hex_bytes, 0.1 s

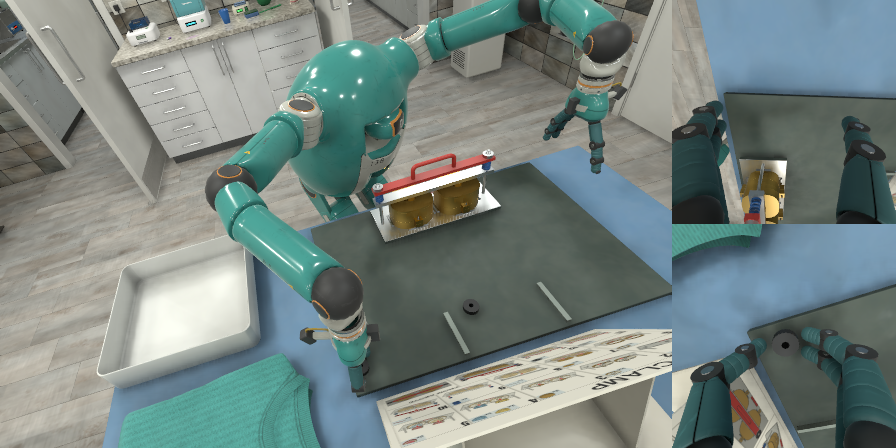R -74 653 289, 0 100 0, 1 0 100, 38, tips 0 -28 146, 12 27 146, -12 27 146. L 451 561 715, -1 100 -1, 23 0 -97, 126, tips 0 75 146, 12 -74 147, -12 -74 147. Base. Camera 686, -13 70 71, 98 18 0

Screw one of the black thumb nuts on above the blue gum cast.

800800800800800800BDD8008468008007C87FF8007C87FF800800800800800800009800800800800800800800800800800800800
